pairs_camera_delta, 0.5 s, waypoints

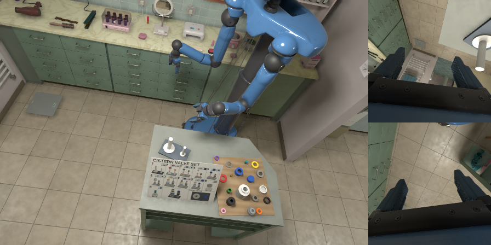R -85 -441 1851, -15 54 83, 49 77 -41, 94. L 61 -56 1489, -62 11 78, -23 92 -32, 94. Base. Camera 2287, 15 -54 -83

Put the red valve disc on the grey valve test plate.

R: position x=-1 y=+0 z=+0 | L: position x=-1 y=+0 z=+0 | base forward=-39 left=+30 turn_left=+0.0
